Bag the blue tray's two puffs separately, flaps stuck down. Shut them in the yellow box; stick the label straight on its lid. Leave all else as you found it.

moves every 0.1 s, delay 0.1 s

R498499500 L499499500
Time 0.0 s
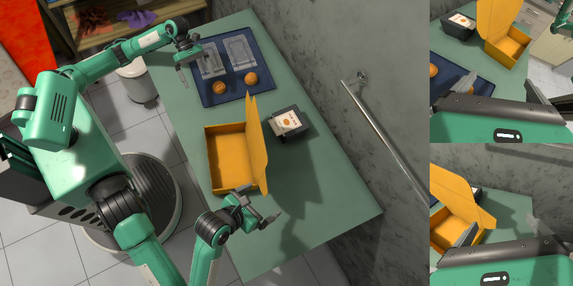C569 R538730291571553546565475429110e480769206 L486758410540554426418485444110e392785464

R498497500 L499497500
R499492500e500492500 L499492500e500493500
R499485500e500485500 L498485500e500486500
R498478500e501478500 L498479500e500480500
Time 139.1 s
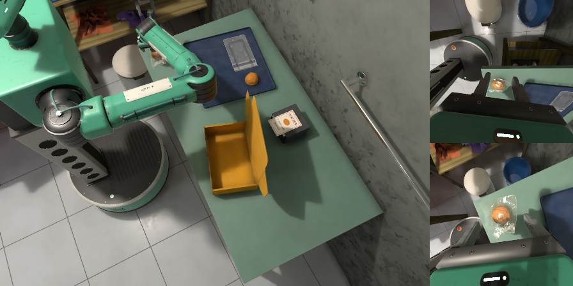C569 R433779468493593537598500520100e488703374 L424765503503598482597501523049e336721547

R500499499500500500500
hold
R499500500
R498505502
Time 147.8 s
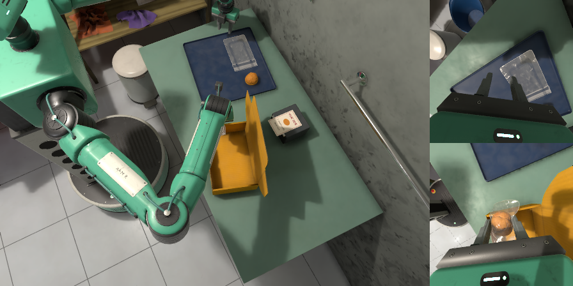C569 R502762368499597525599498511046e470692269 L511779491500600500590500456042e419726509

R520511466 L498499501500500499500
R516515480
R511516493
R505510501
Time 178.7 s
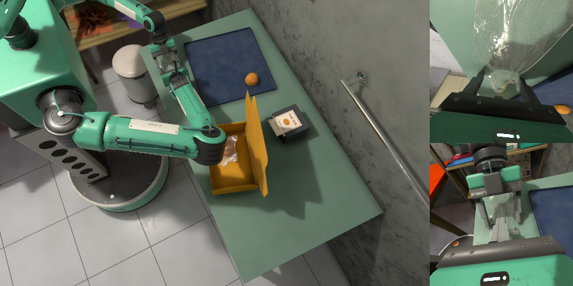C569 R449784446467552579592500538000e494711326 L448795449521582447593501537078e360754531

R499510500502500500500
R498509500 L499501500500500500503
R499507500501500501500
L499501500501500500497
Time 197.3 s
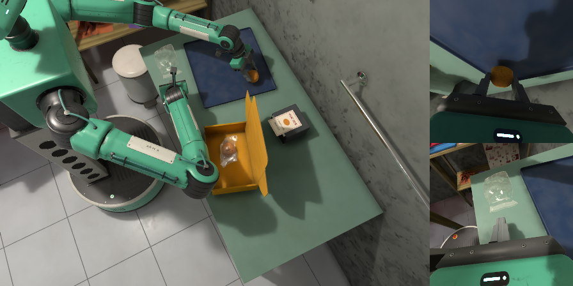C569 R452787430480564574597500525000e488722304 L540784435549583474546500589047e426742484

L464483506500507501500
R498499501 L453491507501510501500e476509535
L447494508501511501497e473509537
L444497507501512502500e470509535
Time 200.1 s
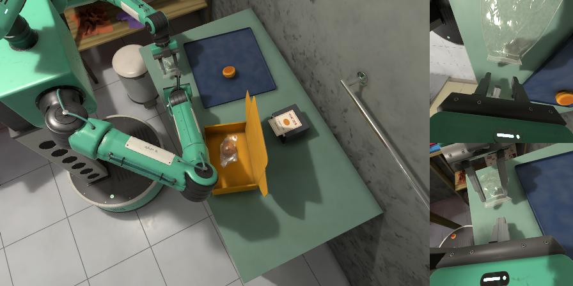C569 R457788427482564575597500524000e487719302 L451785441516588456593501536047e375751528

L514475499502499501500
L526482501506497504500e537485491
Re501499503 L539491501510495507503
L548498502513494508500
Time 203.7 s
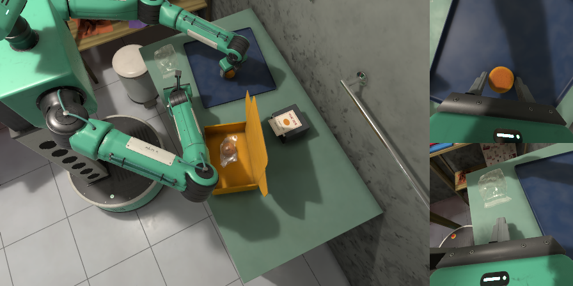C569 R457788427482564575597500524000e487719302 L515790443488598517583500555061e437726473

L499499501500500500497
L499499500
L499498500500500500497
hold
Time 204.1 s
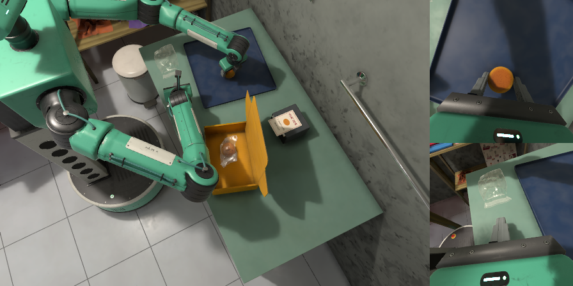C569 R457788427482564575597500524000e487719302 L515790443488598518583500556055e437726473

L498499501499500500497
L498499500
hold
hold
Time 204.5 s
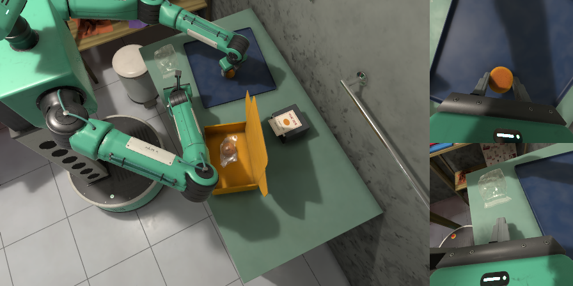C569 R457788427482564575597500524000e487719302 L515790443488598517583500556052e437726473

hold
L498500502498500498500
L497501503495500496500
L496501505491500494500
L495501505489500493500
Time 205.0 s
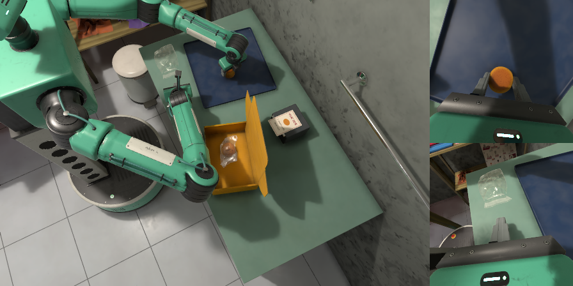C569 R457788426482564575597500524000e487719302 L514790444491599514583500555052e435727477

L495501506489500493500
L495501505489500493500
L496501505489500493500
L496500505489500492500
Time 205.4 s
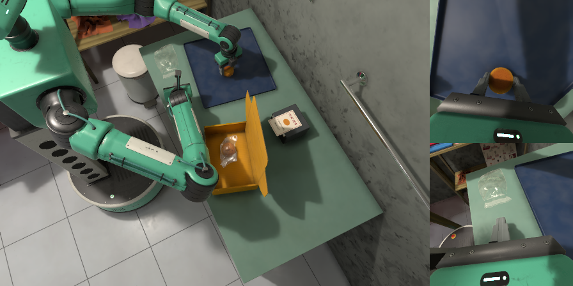C569 R457788427482564575597500524000e487719302 L513791446501600498583500555052e429732489

L495500506489501492500
L495500506489500493500
L495500505489500493500
L496500505490500493500
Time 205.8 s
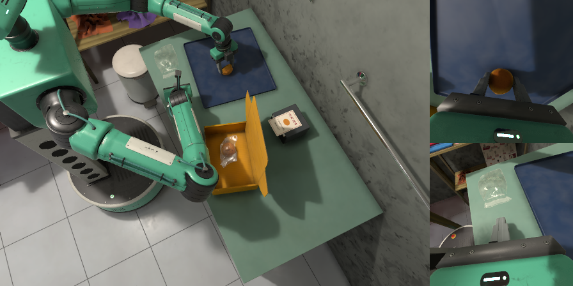C569 R457788427482564575597500524000e487719302 L512791448512598482583500555052e421738499

L496500505491500494500
L496500503493500496500
L498499502496500497500
hold
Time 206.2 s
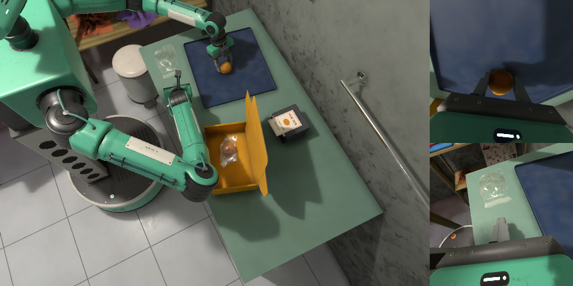C569 R457788427482564575597500524000e487719302 L510791450520593470583500555052e414743505

hold
hold
L498499501498500499500
L496499503497500498500
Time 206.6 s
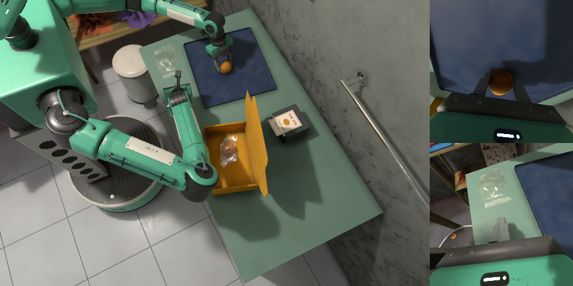C569 R457788427482564575597500524000e487719302 L510792450521593468583500555052e413743505

L495500505495500497500
L495500506494500496500
L495501506494501496500
L495501506494500496500
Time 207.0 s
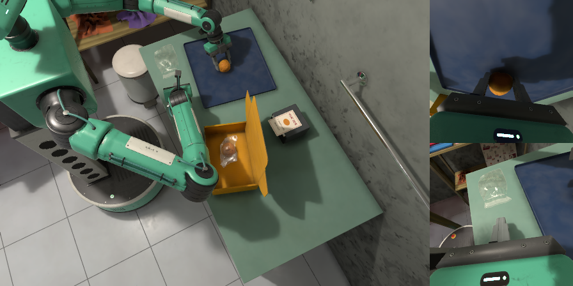C569 R457788427482564575597500524000e487719302 L509792452525589462583500555052e409746508

L495501506494500496500
L494501507495500496500
L495500507495500496500
L495502506496500497500
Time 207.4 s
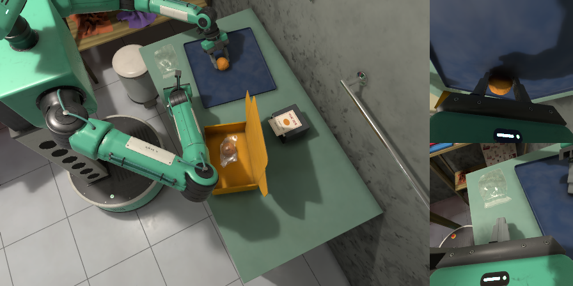C569 R457788427482564575597500524000e487719302 L507793455531583454583500555052e402750512

L496501505497500498500
L496501504498500499500
L497500502498500499500
hold
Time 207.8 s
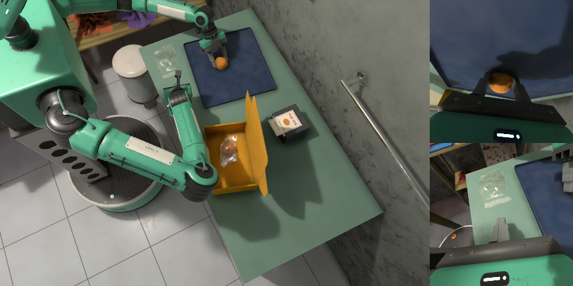C569 R457788427482564575597500524000e487719302 L506793457532581451583500555052e400751513

hold
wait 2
L499499500500500500514
hold
hold
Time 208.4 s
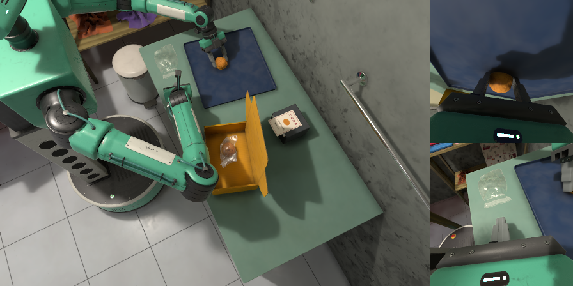C569 R457788427482564575597500524000e487719302 L506793457533581451583500555053e399752513

hold
L499498499501500500500
L499497499504500502500e508491500
L499495500506500504500
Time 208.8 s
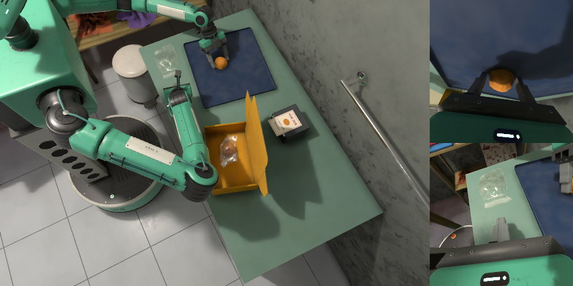C569 R457788427482564575597500524000e487719302 L506793457532581452583500555066e399752513

hold
L499498500
hold
hold
hold
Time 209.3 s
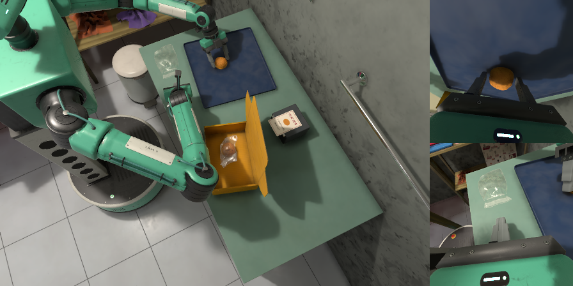C569 R457788427482564575597500524000e487719302 L506792457530584455583500555066e402748513

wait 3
L500499499
L501498499500500500497
L501498499
L500499500500500500497
hold
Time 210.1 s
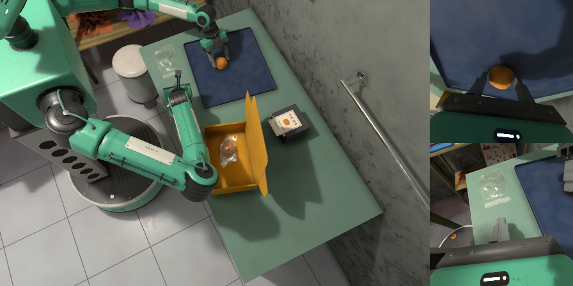C569 R457788427482564575597500524000e487719302 L506792456530585455583500555063e402748513

L499499500500500500497
hold
L499499500500500500497
hold
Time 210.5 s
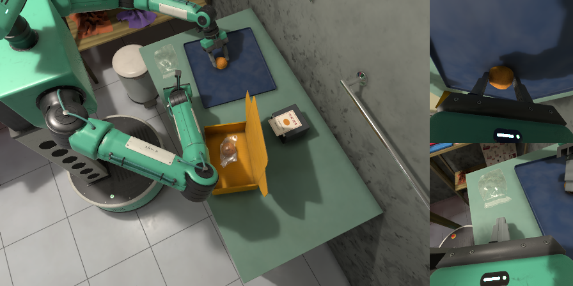C569 R457788427482564575597500524000e487719302 L506792456529585455583500555054e403748513

L499499500500500500497
hold
L499499500500500500497
hold
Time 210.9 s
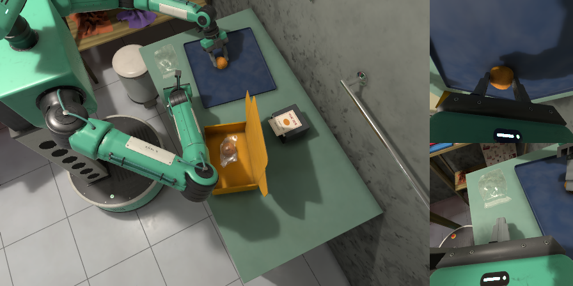C569 R457788427482564575597500524000e487719302 L506792456529585455583500555051e403748513

L499499500500500500497
hold
hold
hold
L499493500
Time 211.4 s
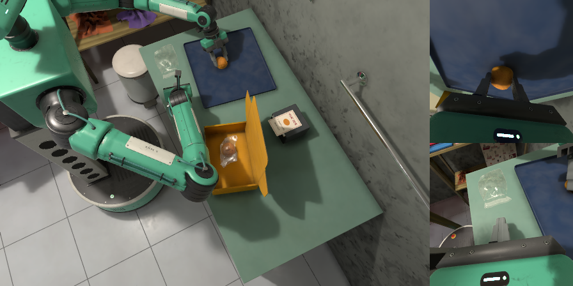C569 R457788427482564575597500524000e487719302 L506792456529585455583501555045e403748513

L499487500
L499483500
L498485500
L499490500
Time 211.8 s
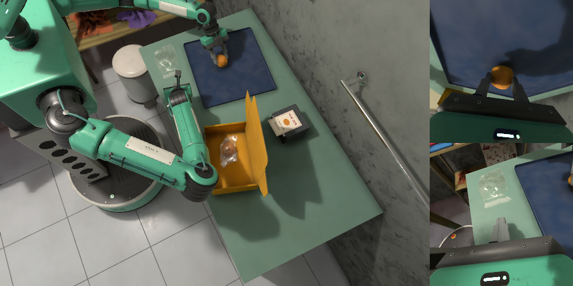C569 R457788427482564575597500524000e487719302 L506787456529585455583500555045e403746514

L499496500
hold
hold
L492495497
L485490495
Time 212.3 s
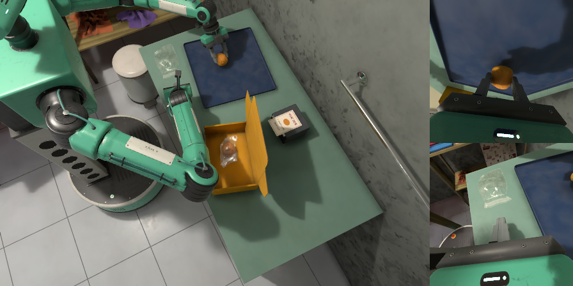C569 R457788427482564575597500524000e487719302 L506786456529585455583500555045e403746514

L477487493501501500500
L471488491501502500500
L466492490501504500500
L463496490501505501500
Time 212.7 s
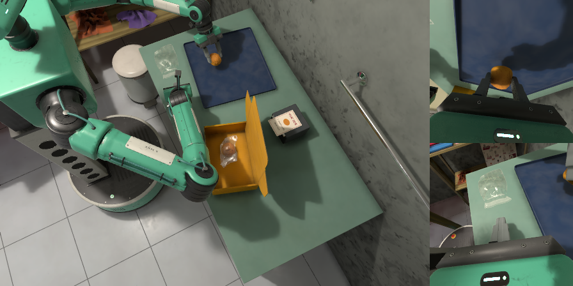C569 R457788427482564575597500524000e487719302 L498782453529585456584500554045e399746518

L461499490501506502500
L461499490501507501500
L461499491501507501500
L460499491502506502500e485498511
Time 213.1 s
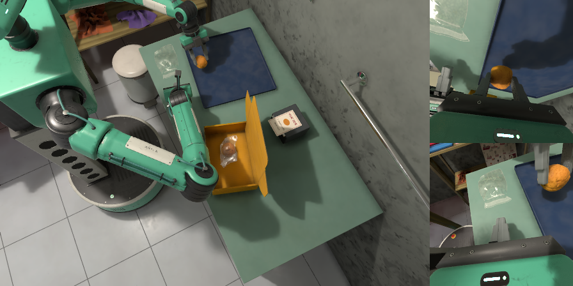C569 R457788427482564575597500524000e487719302 L482781449524586455588500547045e391747523

L460500490502506502500
L462500490501506501500
L465503490501505501500
L469506491501504501500
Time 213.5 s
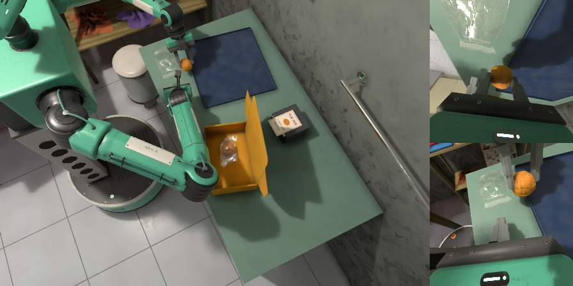C569 R457788427482564575597500524000e487719302 L464781445518588456592500539045e382747528

L473509492
L477511492
L481511493
L486508494
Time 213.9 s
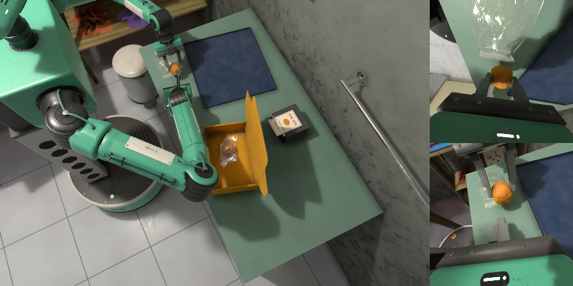C569 R457788427482564575597500524000e487719302 L454785442517588456593501536045e378749529

L492504496
L497501499
hold
hold
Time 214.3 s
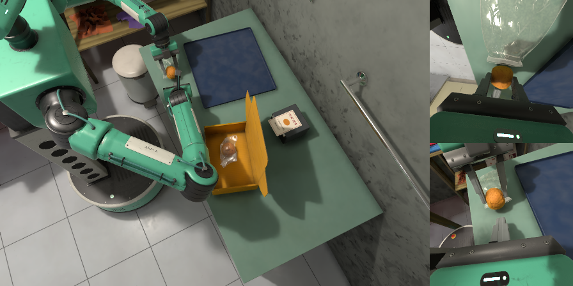C569 R457788427482564575597500524000e487719302 L451787440516588456593501536045e375750529

hold
L499501502
L498503505
L496505508
L496506510
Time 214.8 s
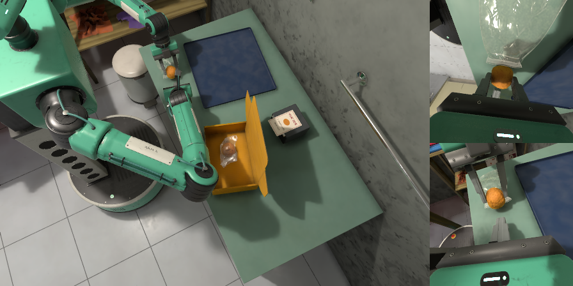C569 R457788427482564575597500524000e487719302 L451788441516588456593501536045e374750529

L496507509
L497507507
L498505505
L498503503
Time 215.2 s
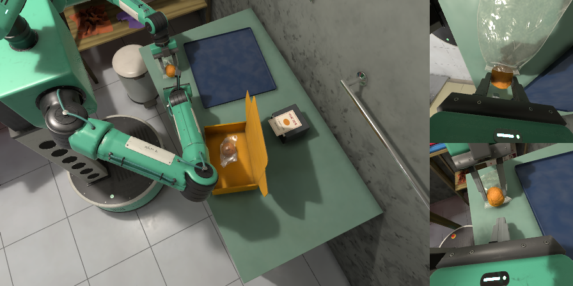C569 R457788427482564575597500524000e487719302 L449791445516588456593501536045e370750531

L498501501
hold
hold
R498500502 L499500500500500500517
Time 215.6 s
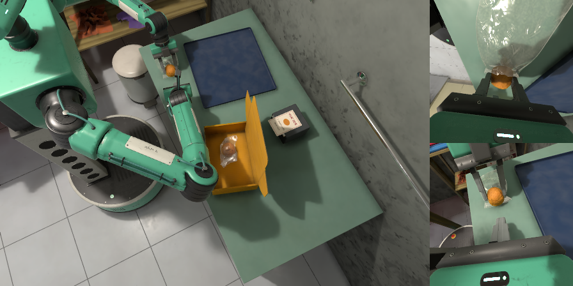C569 R457788427482564575597500524000e487719302 L449792446516588456593501536045e370750531

R497501504501500500500
R497502507502499500500
R496503508503498500500e504499510 L500499499
R496503508503498501500e504499511 L501500497
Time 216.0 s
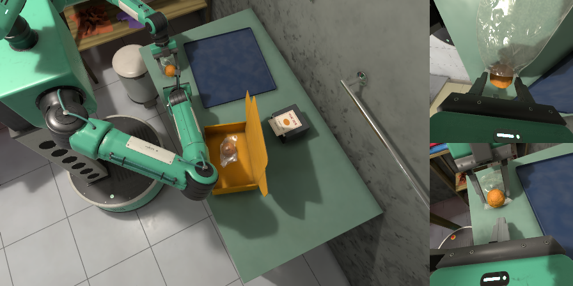C569 R456789429480562576597500525000e488720304 L449792446516588456593501536062e370750531

R496503508502498501500 L501501495
R496503508502499501500 L501502494
R496503508503499500500 L501503494
R496503508503498500500 L501504496
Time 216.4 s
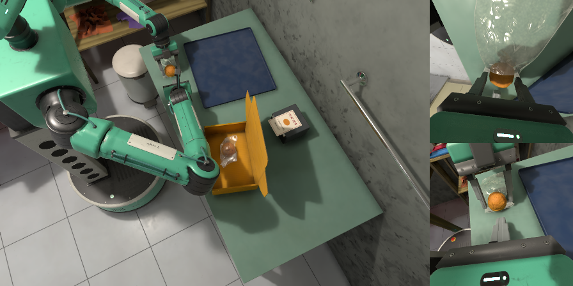C569 R455790433478559578596500527000e488723307 L450793444516588456593501536062e371752530

R496503508503498501500 L500505498
R496503507 L499505500
R496502505501499500500 L499504500
R498500503501499500500
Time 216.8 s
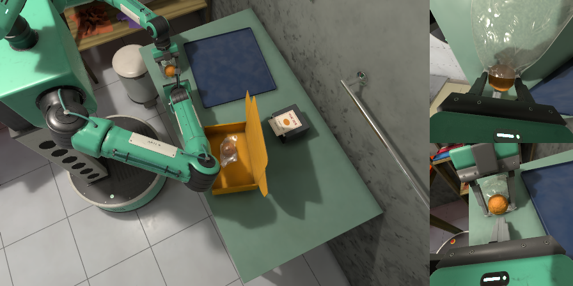C569 R453792436476557579596500529000e489724310 L450795444516588456593501536062e371752529

hold
hold
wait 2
R498500502501500500500
R497500505503499501500
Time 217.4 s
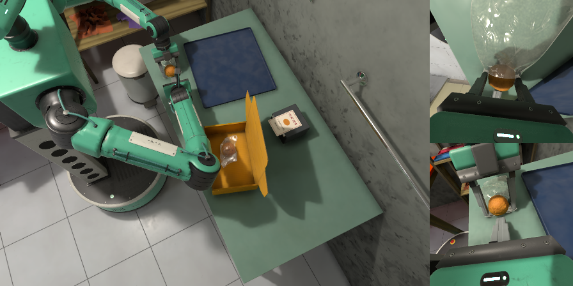C569 R453792436475556579595500530000e489723311 L450795444516588456593501536062e371752529

R495500507504498501500
R495500508504498501500
R495501509505497502500
R496500509505497502500
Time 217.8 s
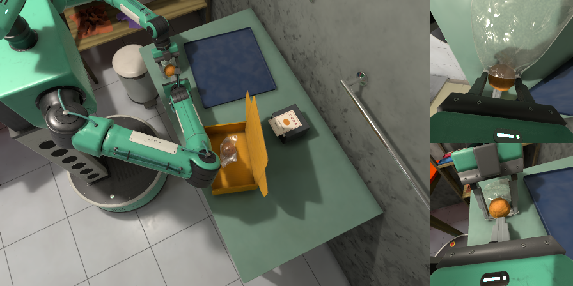C569 R452792439473552581595500532000e490724314 L450795444516588456593501536062e371752529

R496500508504498501500
R496500506503499501500
R497500503
hold
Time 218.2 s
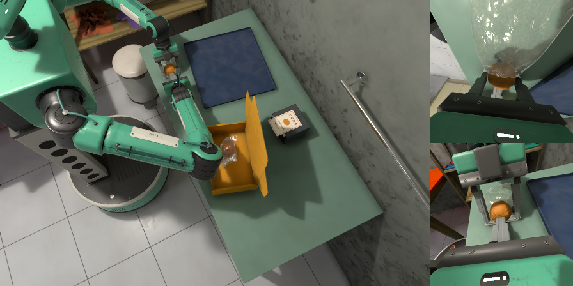C569 R451793442469546583594500535000e491723319 L450795444516588456593501536062e371752529

hold
hold
L499499499
L499497499500500500508
L499495499501501500500
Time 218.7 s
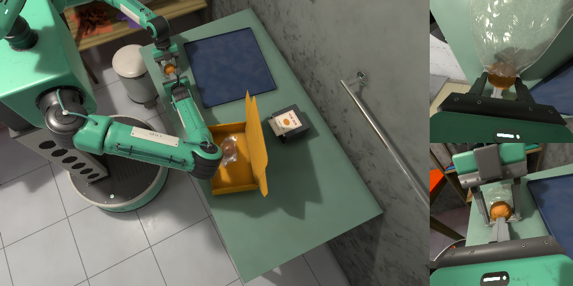C569 R451793443469546583594500535000e491723319 L450795444516588456593501536062e371752529

L499493500503500501516
L499493501505500502500
L499494501506500502510
L499495501505500502500
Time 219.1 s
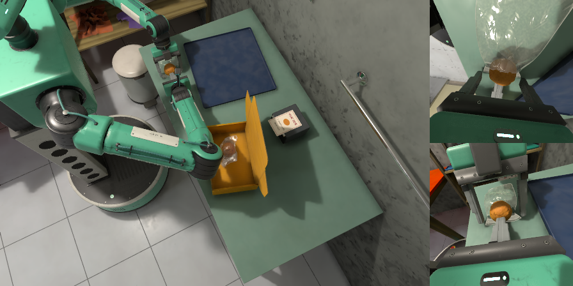C569 R451793443469546583594500535000e491723319 L450793444515590459593501536086e373751529

L499496501504500502500
hold
L499499500502500500500
L498500504504500501500
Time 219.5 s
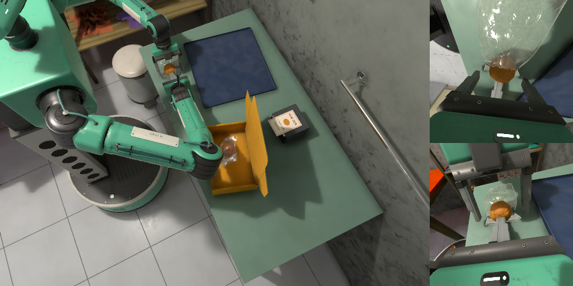C569 R451793443469546583594500535000e491723319 L450792444513593464593501536096e377750529

L496501508506500502500
L494502513509500504500
L493502515511500505500
L495504511510500504500
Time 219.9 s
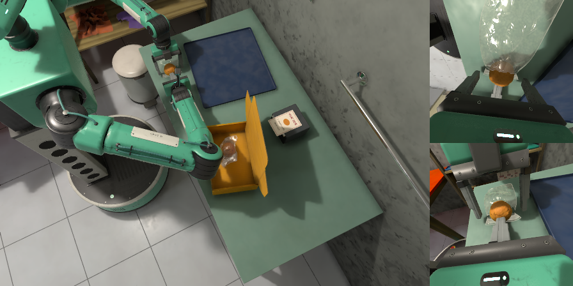C569 R451793443469546583594500535000e491723319 L449792448510596472593501536096e378748529

L497506506506500502500
L498506502503500501500
L498506501502500501500
hold
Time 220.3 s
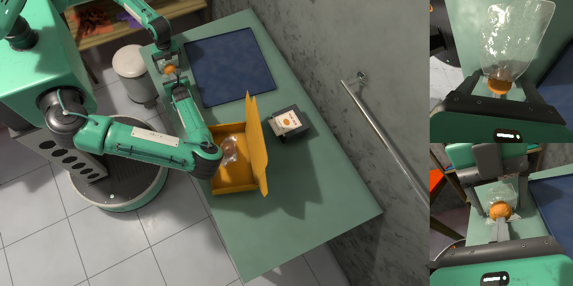C569 R451793443469546583594500535000e491723319 L447795451506598482593501536096e380747528

L500501500501500500500
L500499499
hold
hold
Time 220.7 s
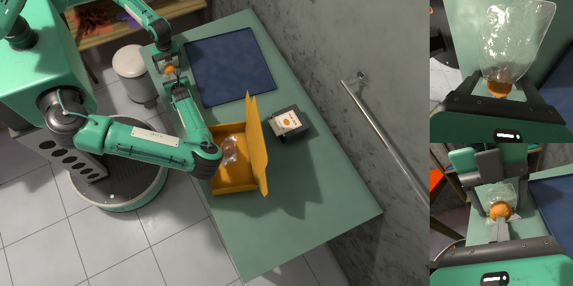C569 R451793443469546583594500535000e491723319 L447796451505598483593501536096e381748528

hold
L499500500500500500475
hold
hold
hold
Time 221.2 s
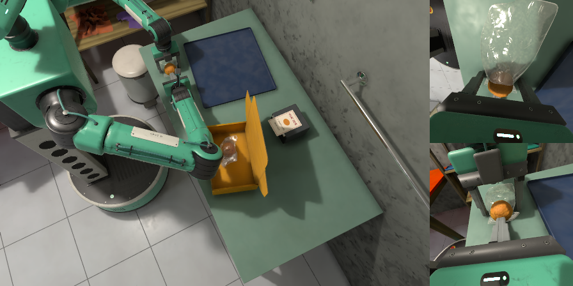C569 R451793443469546583594500535000e491723319 L447796451505598483593501536071e381748528

hold
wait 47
L499497499
L499495499
L500494499
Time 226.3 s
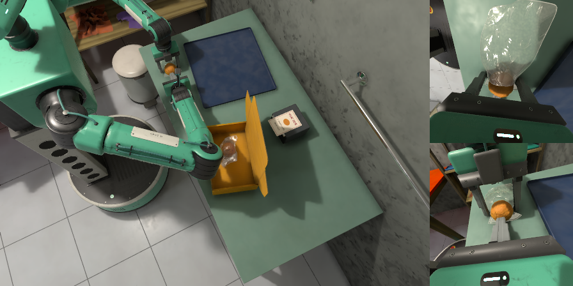C569 R451793443469546583594500535000e491723319 L447795451505598483593501536071e381747528

L500495499
hold
hold
L499499500
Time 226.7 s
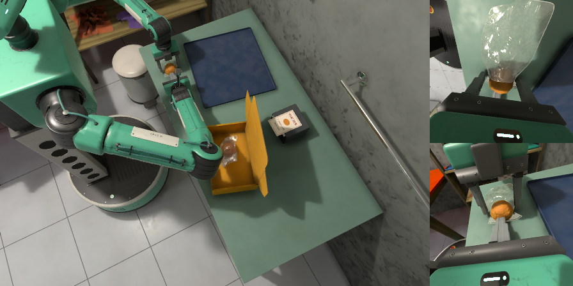C569 R451793443469546583594500535000e491723319 L448794451505598483593501536071e382747528

hold
L499499500500500500495
L499500500
L499501500
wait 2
